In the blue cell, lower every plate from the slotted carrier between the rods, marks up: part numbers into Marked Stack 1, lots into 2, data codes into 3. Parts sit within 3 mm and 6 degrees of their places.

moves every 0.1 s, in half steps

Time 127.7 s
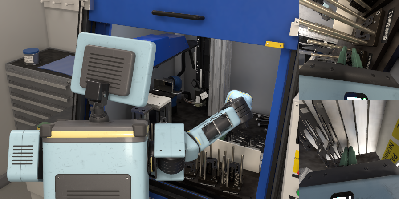C524 R572760701477596515446500416002e572685620 L515760658569527567492595470016e402751642

R499408498501500502500e503470483 L513492470
R492388501503496503500 L507470473e518488501
R479388507504490505500 L500446480500500500503e516476510
R451402518511478510500 L497412488e517462519
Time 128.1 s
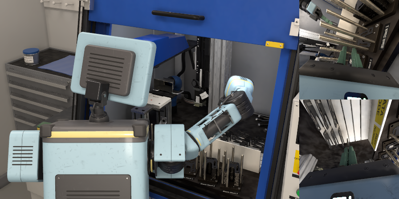C524 R568736702474595517451502413002e572677617 L516752652569527567492595470019e406749642

R424426526517464514500 L496390495498500501504
R405442527523454518500 L495380504496500500500
R395454525525448522500 L490386511493502499500
R390462519526446523500 L475406527482502499500
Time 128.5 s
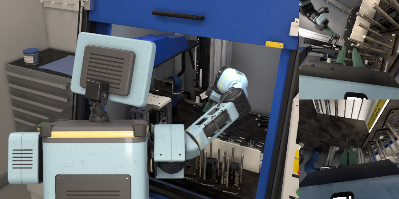C524 R547724708455587520483513402002e569675619 L514727654570530565491594466021e409739646

R390468510528446523500 L460426542471502498500
R392472503528448523500 L449440552463504497500
R395474495525448522500 L444446556462506498500
R399476486525448522500 L442448557459506497500
